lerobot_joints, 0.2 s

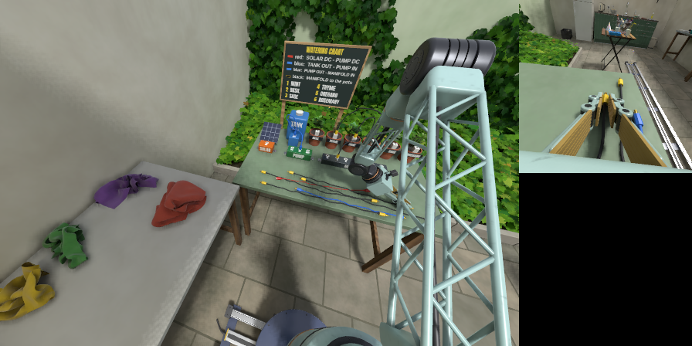R joints 3 62 104 -80 59 -16, 760 -320 26, -6 -85 -53, -100 7 0, 14. Torso joints 152. Base. Camera 56 235 782, 65 22 -73, 31 -95 0
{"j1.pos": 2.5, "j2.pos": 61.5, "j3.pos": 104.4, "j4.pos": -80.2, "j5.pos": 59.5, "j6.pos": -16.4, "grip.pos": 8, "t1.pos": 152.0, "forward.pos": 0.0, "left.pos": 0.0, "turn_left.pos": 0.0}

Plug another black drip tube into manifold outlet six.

{"j1.pos": 3.1, "j2.pos": 58.9, "j3.pos": 104.3, "j4.pos": -77.6, "j5.pos": 57.3, "j6.pos": -18.2, "grip.pos": 0, "t1.pos": 152.1, "forward.pos": 0.1, "left.pos": -0.2, "turn_left.pos": 0.0}
